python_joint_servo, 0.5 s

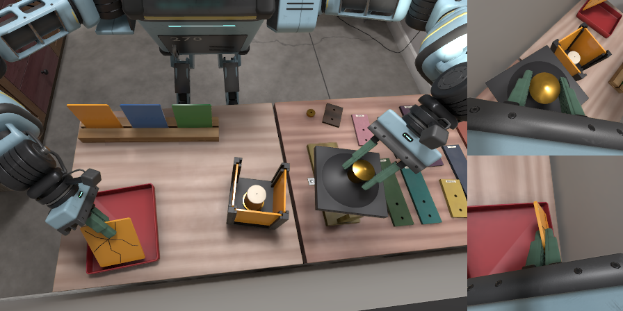R joints 128 51 -94 91 -82 48 -67, 665 -221 877, 46 47 -75, 82 11 57, 3. L joints -23 120 69 88 129 -63 -35, 610 298 1012, 35 -56 -75, -84 -54 1, 42. Torso joints 287. Base. Camera 765 15 1474, -41 8 -91, 7 100 5
right.servo_j([2.243, 0.897, -1.636, 1.594, -1.437, 0.844, -1.174])
right.gripper.move(0.003)
left.servo_j([-0.404, 2.103, 1.208, 1.534, 2.244, -1.097, -0.611])
left.gripper.move(0.042)
torso.move(0.287)
base.move(0.000, 0.000, 0.000)

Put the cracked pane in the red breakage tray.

right.servo_j([2.209, 0.896, -1.643, 1.598, -1.461, 0.811, -1.172])
right.gripper.move(0.016)
left.servo_j([-0.403, 2.102, 1.208, 1.534, 2.244, -1.098, -0.610])
left.gripper.move(0.032)
